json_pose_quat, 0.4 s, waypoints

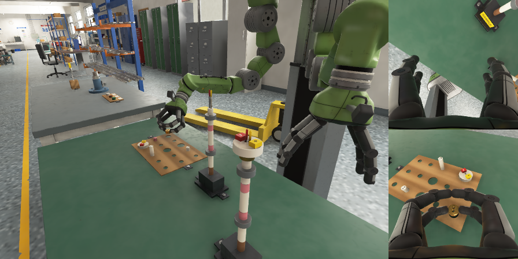R 592 -36 41, 60 56 -57, 68 -73 0, 0, tips 18 -9 130, 18 4 130, -18 17 130, -18 -17 131. L 376 509 156, 15 3 -99, 82 -56 10, 126, tips 18 74 147, 18 -74 147, -18 -74 147, -18 74 147. Base. Camera 718 784 404, -27 -87 -41, -95 31 -4
{"right": {"position": [0.592, -0.036, 0.041], "rotation": [0.171, -0.823, -0.326, -0.433], "gripper": 0.000, "thumb": [0.018, -0.009, 0.130], "index": [0.018, 0.004, 0.130], "middle": [-0.018, 0.017, 0.130], "ring": [-0.018, -0.017, 0.131]}, "left": {"position": [0.376, 0.509, 0.156], "rotation": [0.021, 0.879, 0.471, 0.071], "gripper": 0.126, "thumb": [0.018, 0.074, 0.147], "index": [0.018, -0.074, 0.147], "middle": [-0.018, -0.074, 0.147], "ring": [-0.018, 0.074, 0.147]}, "base": [0.000, 0.000, 0.000]}

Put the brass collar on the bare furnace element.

{"right": {"position": [0.592, -0.036, 0.061], "rotation": [0.171, -0.823, -0.326, -0.432], "thumb": [0.018, -0.007, 0.129], "index": [0.018, 0.002, 0.129], "middle": [-0.018, 0.014, 0.129], "ring": [-0.018, -0.014, 0.129]}}
